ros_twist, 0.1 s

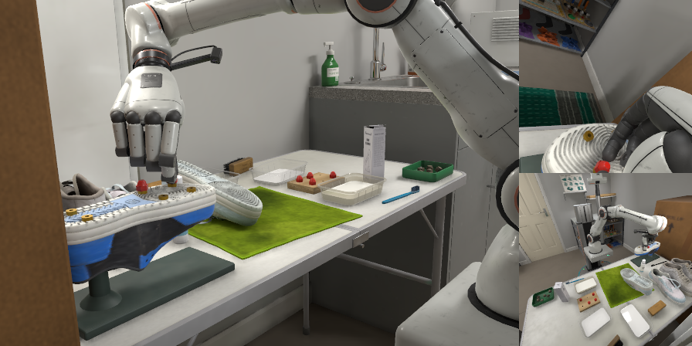R 546 275 857, -3 2 -100, -75 66 4, 4, tips 24 47 155, 25 83 157, 9 62 106, -14 57 93, -31 56 85. Base. Camera -112 767 1072, 66 -71 -24, -74 -67 -3

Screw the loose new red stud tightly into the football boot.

twist: {linear: {x: 0.000, y: 0.000, z: 0.000}, angular: {x: 0.00, y: 0.01, z: -0.04}}
gripper: {position: 0.001}
thumb: {thumb_x: 0.005, thumb_y: 0.027, thumb_z: -0.010}
index: {index_x: 0.007, index_y: 0.014, index_z: -0.011}
middle: {middle_x: 0.000, middle_y: -0.001, middle_z: -0.016}
ring: {ring_x: 0.000, ring_y: 0.000, ring_z: 0.000}
little: {little_x: 0.000, little_y: 0.000, little_z: 0.000}
cmd_vel: {linear: {x: 0.000, y: 0.000}, angular: {z: 0.00}}
